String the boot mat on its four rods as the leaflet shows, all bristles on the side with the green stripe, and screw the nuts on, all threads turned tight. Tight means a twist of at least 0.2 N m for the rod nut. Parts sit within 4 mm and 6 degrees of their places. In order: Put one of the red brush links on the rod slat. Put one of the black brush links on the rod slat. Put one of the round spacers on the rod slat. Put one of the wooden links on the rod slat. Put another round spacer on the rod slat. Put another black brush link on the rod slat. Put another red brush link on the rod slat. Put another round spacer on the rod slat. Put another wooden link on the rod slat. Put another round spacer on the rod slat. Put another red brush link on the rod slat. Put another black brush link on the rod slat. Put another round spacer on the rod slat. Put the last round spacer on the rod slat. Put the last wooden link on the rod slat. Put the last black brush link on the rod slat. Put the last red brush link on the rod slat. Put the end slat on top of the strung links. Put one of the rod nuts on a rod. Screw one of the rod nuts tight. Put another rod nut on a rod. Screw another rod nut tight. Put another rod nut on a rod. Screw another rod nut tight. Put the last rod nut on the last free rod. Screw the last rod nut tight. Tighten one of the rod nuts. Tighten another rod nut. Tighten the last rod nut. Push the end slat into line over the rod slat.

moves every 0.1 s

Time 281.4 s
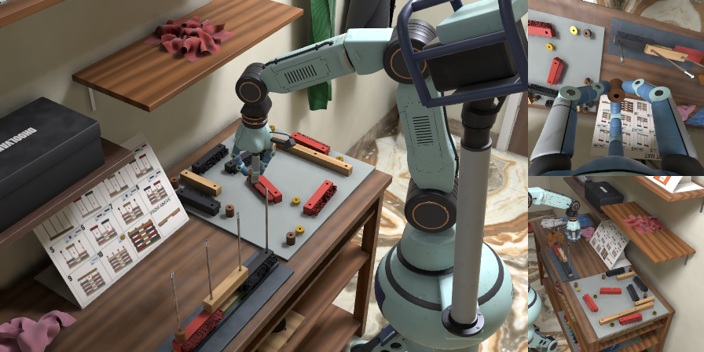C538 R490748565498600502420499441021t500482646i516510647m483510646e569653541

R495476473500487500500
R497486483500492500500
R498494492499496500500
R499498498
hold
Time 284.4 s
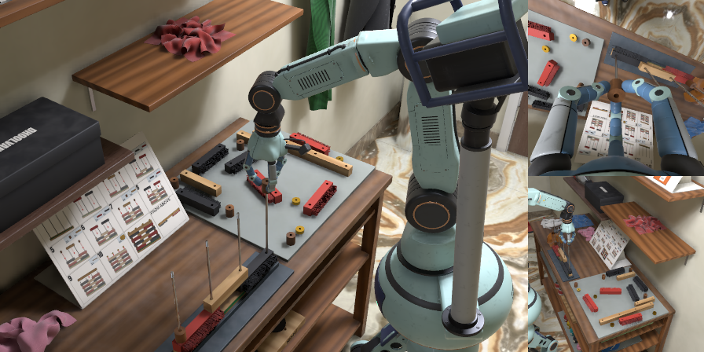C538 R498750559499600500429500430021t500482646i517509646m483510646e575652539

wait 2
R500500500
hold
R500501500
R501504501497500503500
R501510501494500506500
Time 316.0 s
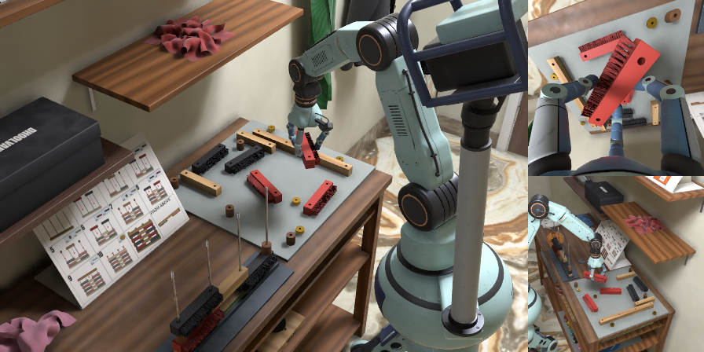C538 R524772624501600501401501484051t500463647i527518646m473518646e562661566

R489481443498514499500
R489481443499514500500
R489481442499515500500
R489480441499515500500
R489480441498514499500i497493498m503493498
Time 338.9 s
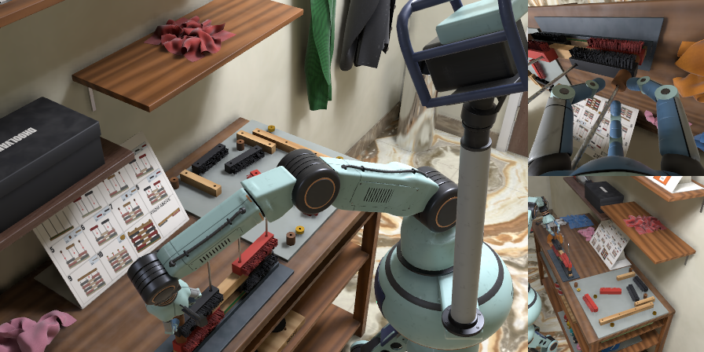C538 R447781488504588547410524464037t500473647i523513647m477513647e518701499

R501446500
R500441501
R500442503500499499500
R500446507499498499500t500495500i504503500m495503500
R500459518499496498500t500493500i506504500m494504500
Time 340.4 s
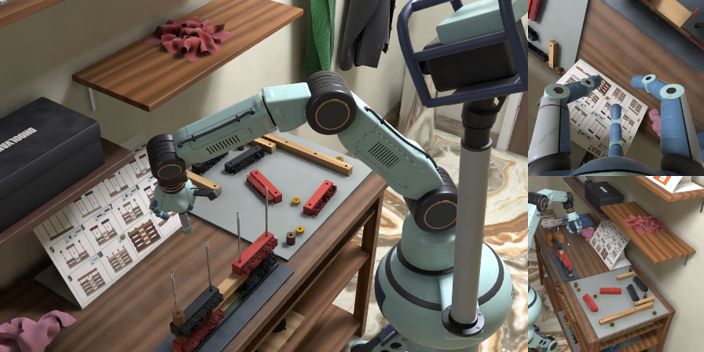C538 R446763544500594533445528421051t500467647i529517647m470517647e528676531

R501534549496485497500
R501535548496484497500
R502537549497484497500
R502536548497485498500
R501535549497484498500
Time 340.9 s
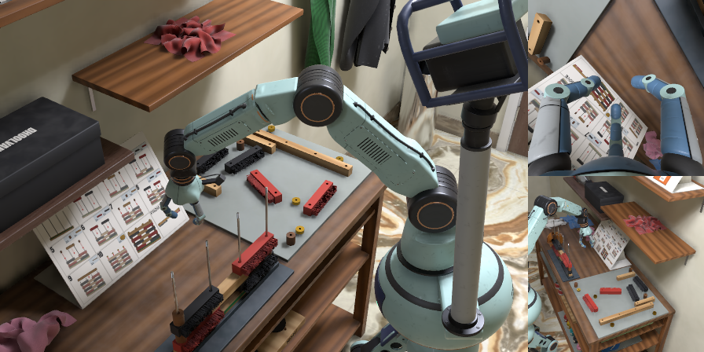C538 R446783570497597526472524407051t500467647i529517647m470517647e524680545

R501533550497484498500
R500531551497484498500
R499528554497484499500
R498524555497484499500
R497520557497484499500
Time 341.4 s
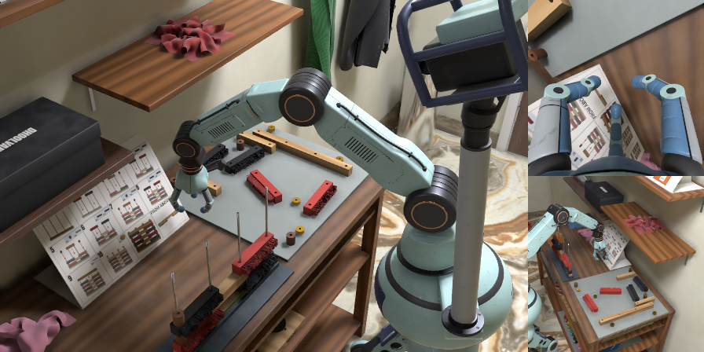C538 R446799599495598518503518402051t500467647i529517647m470517647e519692561

R496516559497483499500
R495511559498483500500
R494508559498484500500
R493505556498485500500
R493503548498487501500
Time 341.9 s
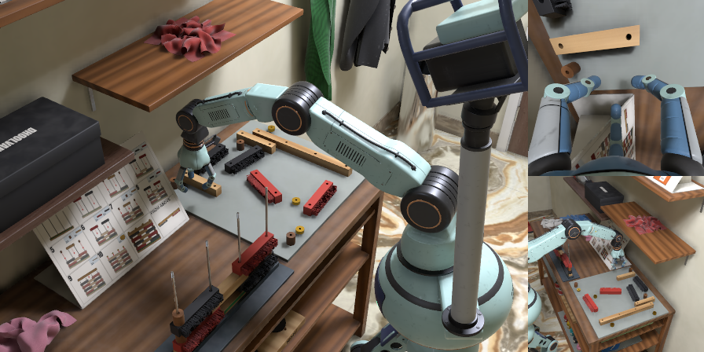C538 R443805631492599509533511406051t500467647i529517647m470517647e516713581

R495501534499490501500
R497500521500494501500
R498499509
hold
R500500500
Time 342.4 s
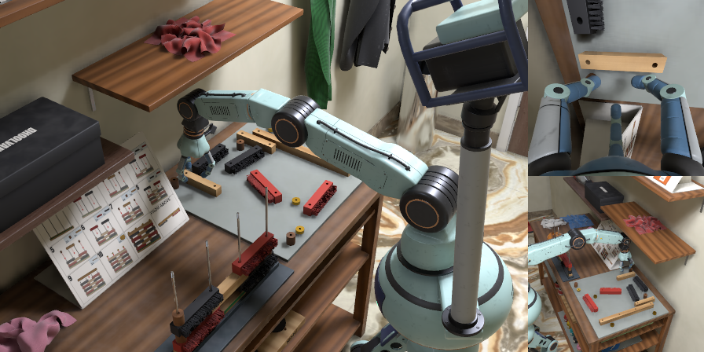C538 R441806642490599507542511410051t500467647i529517647m470517647e516724587

hold
hold
hold
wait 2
R502502504
R504504508
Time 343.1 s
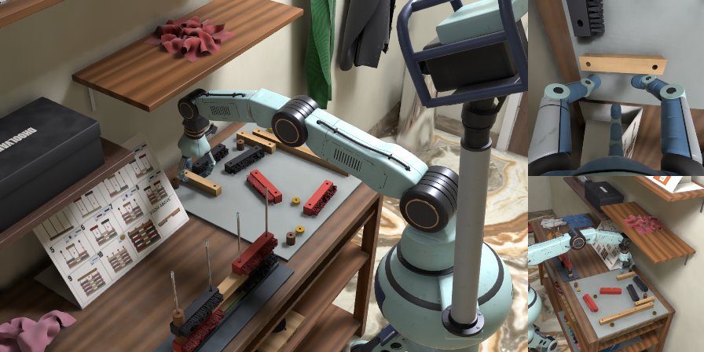C538 R442806642490599507542511410051t500467647i529517647m470517647e516725588

R508508514501500501500
R510511517
R509515515
R505519510
R502520504
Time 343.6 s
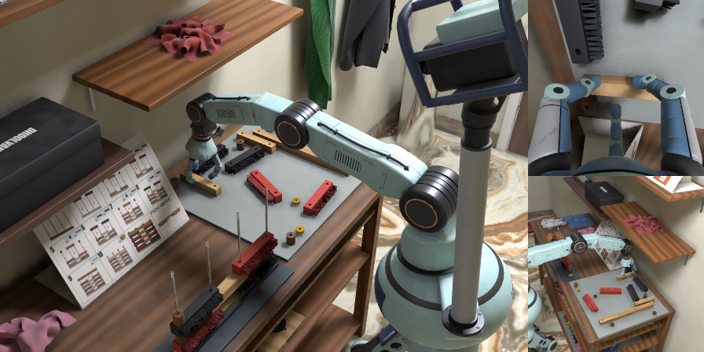C538 R446814650490599508541512410051t500467647i529517647m470517647e518729592

R500519501
R500515500
R500509500
R500504500
hold
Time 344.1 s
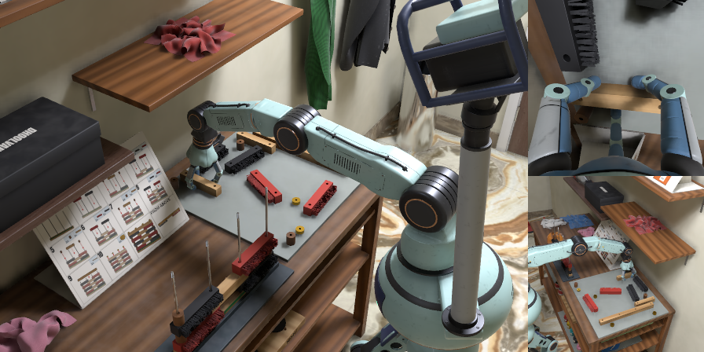C538 R446820650489599508541512410051t500467647i529517647m470517647e518734592

hold
Rt500507500i494497500m505497500
Rt500502499i498499499m502499499
Rt500506498i493496498m507496498
Rt500506500i495497500m504497500
Rt500504501i497498501m506496501
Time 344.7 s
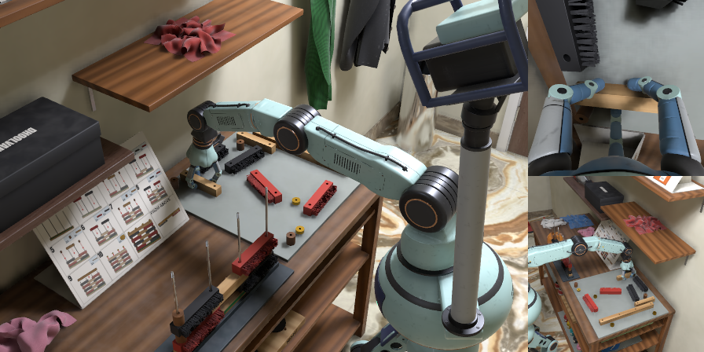C538 R446820650489599508541512410037t500474646i523513646m476514646e518734592

Rt500503501i497498501m502499501
Rt500501500i499500500m501500500
Rt500504498i495498498m504498498
Rt500507497i492496496m508495496
hold
Rm509494496
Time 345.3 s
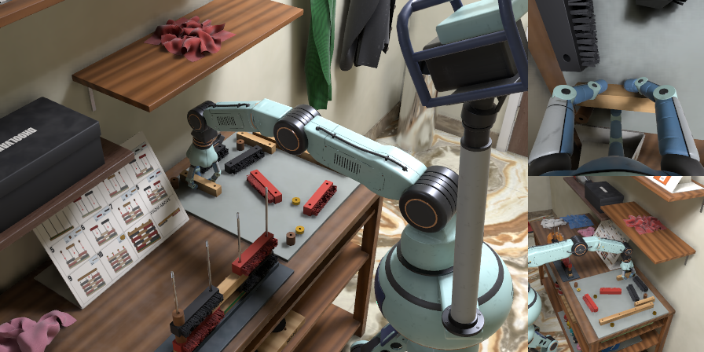C538 R446820650489599508541512410032t500477646i520510645m477513646e518734592

Ri495500499
hold
Ri495501499
Rm508494497
hold
hold
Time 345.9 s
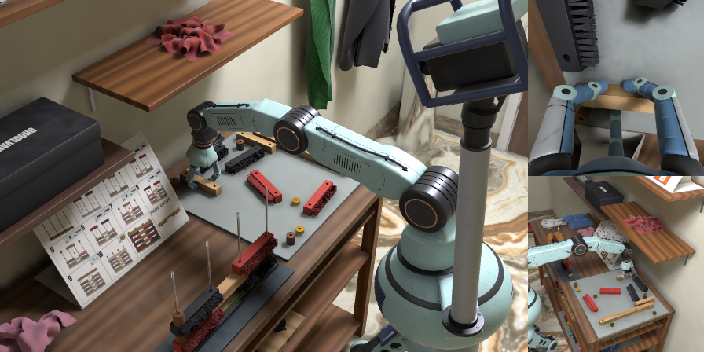C538 R446820650489599508541512410030t500478645i519509645m477513646e518734592

R500493500i495502499
R501486499500501500500
R503478492500503500500
R506473482500506500500t500504499i495498498m509495497
R510476469499510500500
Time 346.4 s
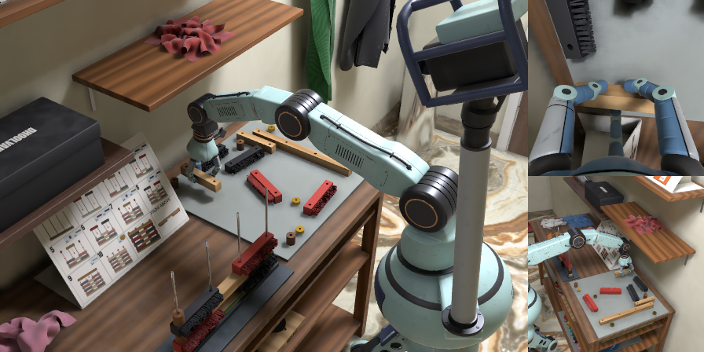C538 R448810644490599509535512407030t500478645i518510645m477513647e519721589

R515482457498514499500
R517485450498516499500
R516485446498517499500
R515483445498518499500
R514480446499518499500
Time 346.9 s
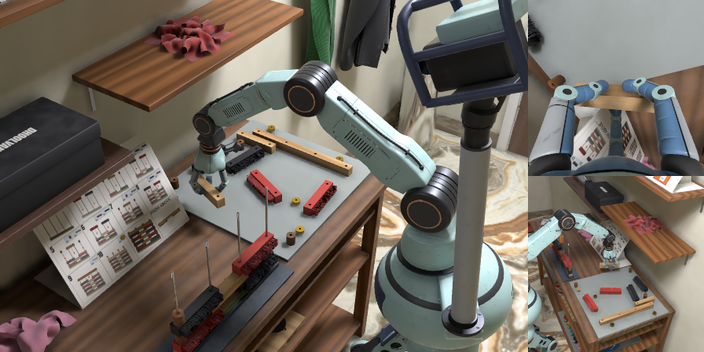C538 R457801616493599510504510401029t500479645i518509645m477514647e523693574

R513475447499518498500
R511472449498518498500
R509469451498518499500
R508467452498518499500
R507465452499518499500i495501499m509494497
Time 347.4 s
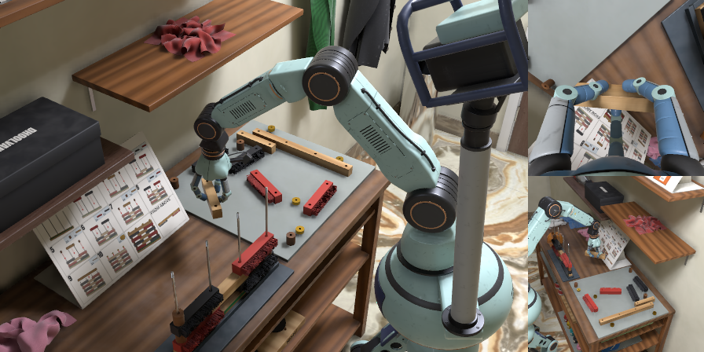C538 R462784589497599510470509405029t500479645i518509645m477514647e532676557

R507464452499519499500
R507463452499519499500
R507463453499518498500
R507464453499518498500
R507465452499518499500
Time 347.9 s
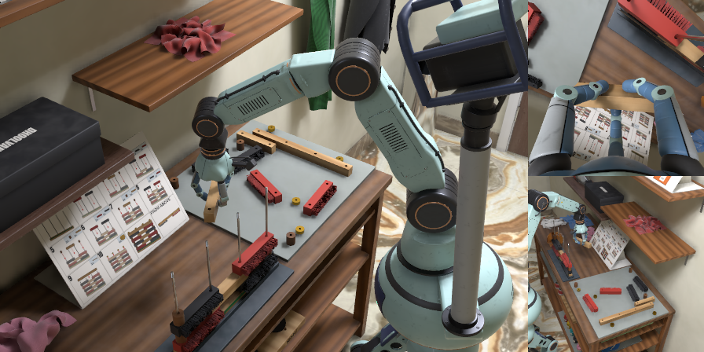C538 R467764563501599510439509421029t500479645i518509645m477514647e543665544

R508466451500518499500
R508467450500519499500
R508469450500518499500m509493496
R508471449500518499500
R508475452500517499500
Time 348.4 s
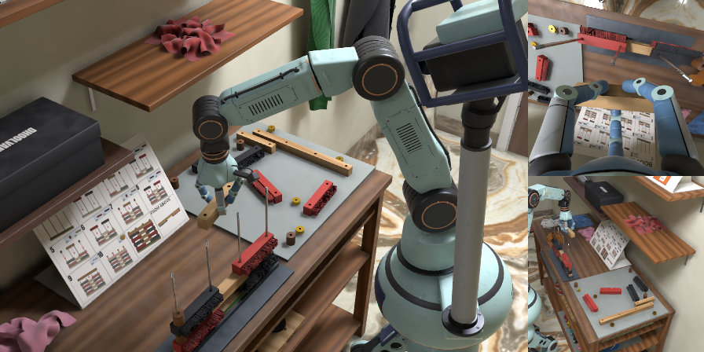C538 R471749538505599511418510444029t500479645i518509645m476513647e551660536

R507480456500515499500i495502499
R505486468500510499500
R503493481500506499500
R500497491i496498498m509495496
hold
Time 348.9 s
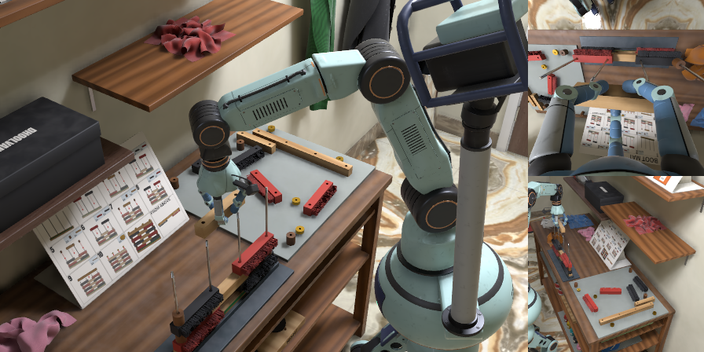C538 R474742523508599511410512459029t500479645i518509645m476513647e552659532

hold
hold
hold
Ri495501499
hold
hold
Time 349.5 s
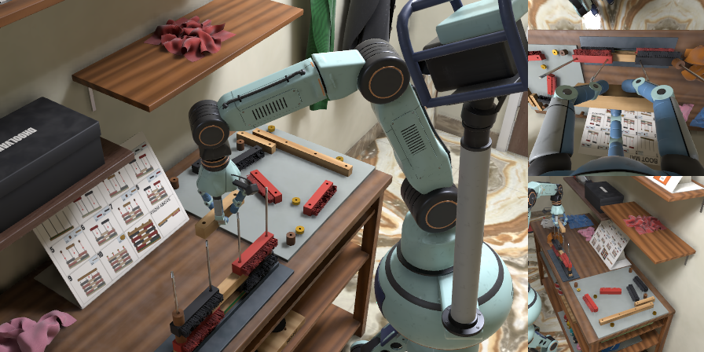C538 R474742523508599511410512458029t500479645i518508645m477514646e552659532

R501503500500501501500
R501507500500501502500
R501511501500501502500
R501512501500501502500
R500510500
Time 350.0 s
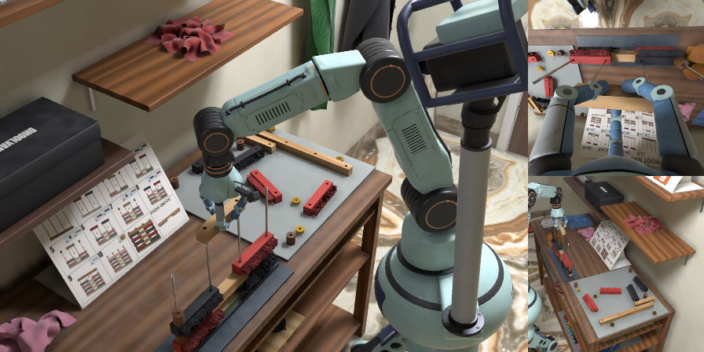C538 R474747523505599510409509460029t500479645i518508645m477514647e553659532

R500506500500500501500i495501499m508493497
hold
hold
hold
Ri496499498m510495496
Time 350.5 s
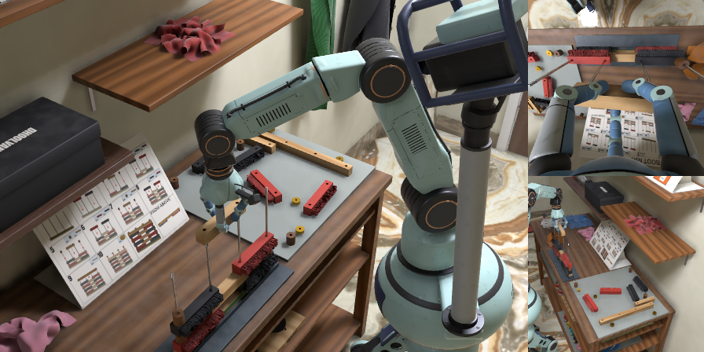C538 R474748523504599510409508460029t500479645i517508645m476513647e553659532

hold
hold
R500501500
R500503500501500500500
R500505499
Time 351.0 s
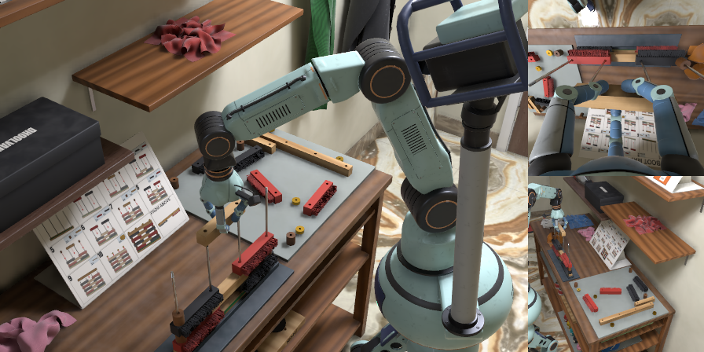C538 R474749523504599511409509460028t500479645i517507645m477513646e553659532

R500505499
R500499500i496502499m508495497
hold
R500500500
hold
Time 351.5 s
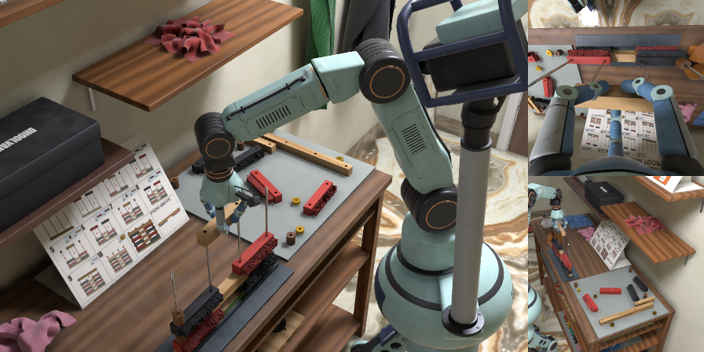C538 R474749523504599511409509460028t500480645i517507644m476513646e553659532

hold
hold
R500497500
R500495500
hold
hold
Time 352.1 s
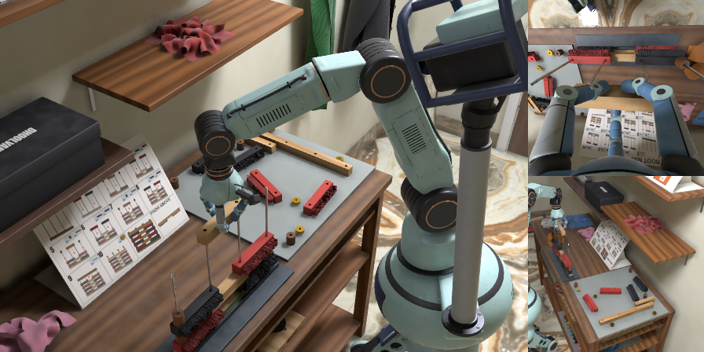C538 R474748523504599511409509460028t500480645i517507644m476513646e553659532

hold
Ri496503499m508494497
hold
hold
R501500501
hold
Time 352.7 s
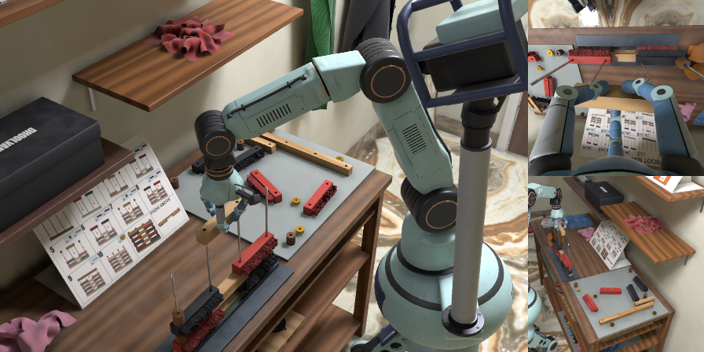C538 R475748523504599511409509460028t500480645i517508644m476513647e553659532

R501501501500501501500
R502501502500501502500
hold
hold
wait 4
R500501500
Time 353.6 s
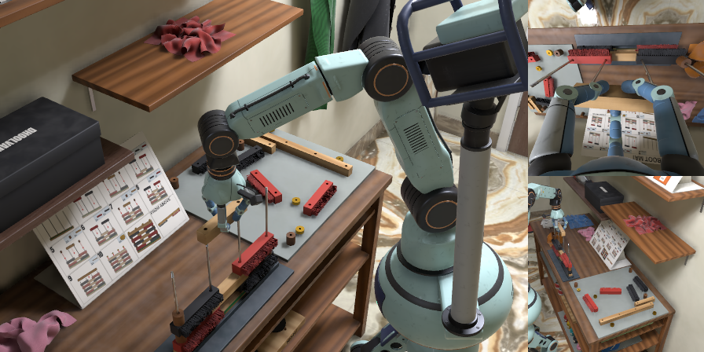C538 R475749524503599511408507461028t500480645i517508644m476513647e555658532

R500503500
R500505500
R500505500
R500505500
R500505499
